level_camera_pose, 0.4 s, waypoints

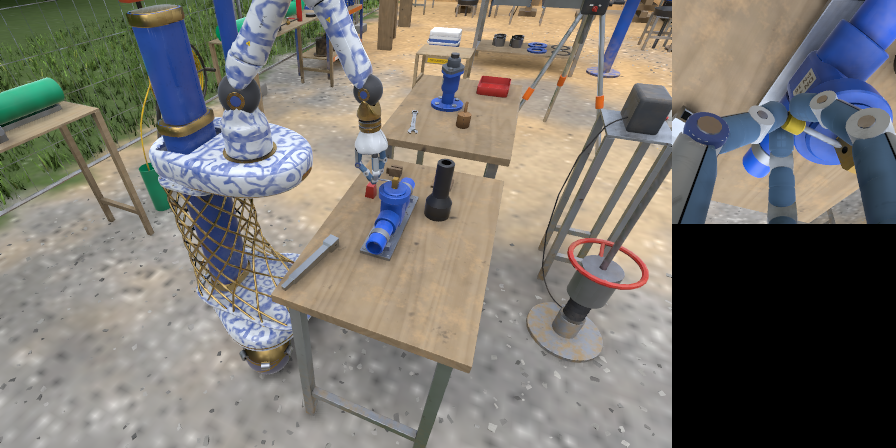R 95 578 911, 9 100 -3, 93 -9 -35, 6, tips 0 -6 146, 13 6 147, -12 5 147. Base. Camera 1433, -1 64 77, 100 2 0
R524644478509600497593491465006t500500500i500500500m500500500 B500500500

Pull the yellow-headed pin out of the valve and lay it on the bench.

R517644494509600497593490465000t500502499i492498497m508498497
